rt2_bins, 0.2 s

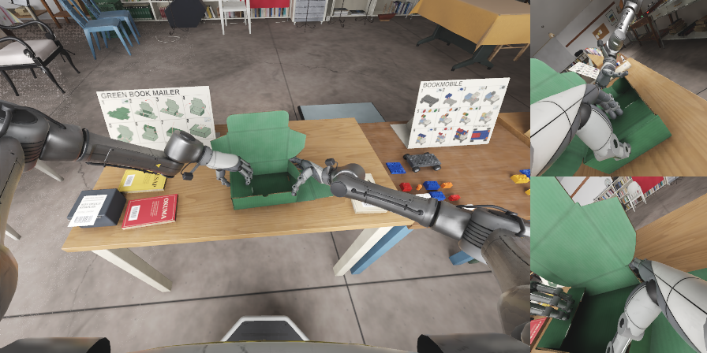R 639 -81 59, -15 90 -41, 97 6 -22, 104, tips 6 -39 115, 25 140 113, 6 141 113, -12 141 111. L 605 96 72, 3 -19 -98, -12 97 -19, 55, tips 13 -15 134, 25 -86 136, 7 -87 135, -12 -87 131. Base. Head 0 50. Camera 131 -1 680, 64 -1 -77, -1 -100 0

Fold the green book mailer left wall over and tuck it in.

0 128 128 128 128 128 128 0 128 128 128 128 128 128 128 128 128 128 128 128 128 128 128 129 128 128 123 128 127 128 128 128 128 128 128 128 128 128 128 128 128 128 128 128
